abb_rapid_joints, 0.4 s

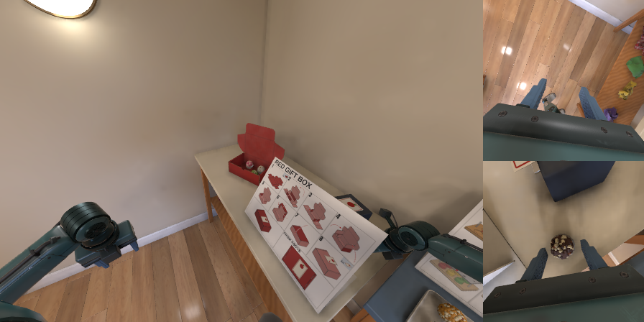R joints 45 62 -67 85 67 -50 12, 517 -387 817, 37 9 -93, 22 -97 0, 64. L joints -15 53 11 131 43 -103 71, 321 402 912, 16 19 -97, 75 -66 0, 64. Torso joints 444. Base. Camera 118 13 1394, 84 13 -52, 15 -99 0
T_ROB_R: MoveAbsJ [45.5,62.0,-66.9,85.3,66.9,-49.6,11.6], vmax, fine, tool0;
T_ROB_R: g_MoveTo 64.4;
T_ROB_L: MoveAbsJ [-15.3,52.9,10.9,130.5,43.0,-102.9,71.4], vmax, fine, tool0;
T_ROB_L: g_MoveTo 64.1;
Set_torso [443.6];
Set_base [0.0,0.0,0.0];

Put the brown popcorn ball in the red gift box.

T_ROB_R: MoveAbsJ [45.3,59.4,-67.9,81.5,66.4,-47.7,10.6], vmax, fine, tool0;
T_ROB_L: MoveAbsJ [-15.4,52.8,10.8,130.5,42.9,-102.8,71.4], vmax, fine, tool0;
Set_base [0.0,0.2,0.0];
